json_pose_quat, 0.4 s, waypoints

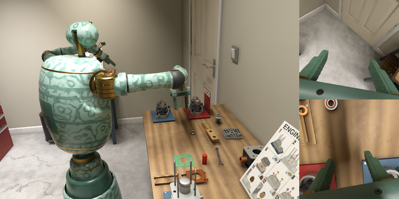R 555 -233 112, -9 -16 -98, -88 47 0, 58. L 483 413 306, 70 -3 -72, -4 -100 0, 79. Base. Camera -406 -1128 691, 58 72 -37, 76 -64 -6
{"right": {"position": [0.555, -0.233, 0.112], "rotation": [0.079, 0.513, -0.853, 0.047], "gripper": 0.058}, "left": {"position": [0.483, 0.413, 0.306], "rotation": [0.006, 0.926, -0.021, 0.377], "gripper": 0.079}, "base": [0.000, 0.000, 0.000]}

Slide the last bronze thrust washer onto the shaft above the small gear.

{"right": {"position": [0.581, -0.342, 0.075], "rotation": [0.051, 0.316, -0.947, 0.018]}}
